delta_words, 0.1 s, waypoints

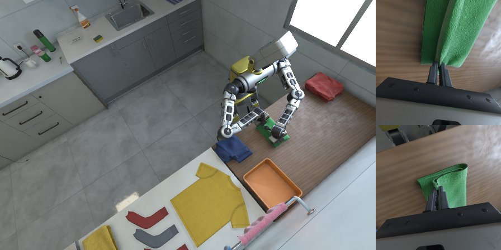R 409 1286 720, 34 94 8, 82 -34 47, 4. L 492 1287 577, 33 94 11, 81 -34 47, 6. Base. Camera 1345, -12 86 50, 99 14 0

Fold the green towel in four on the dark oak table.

R tipaway 0 close 4 L near 2 tipaway 0 close 1 B500500500
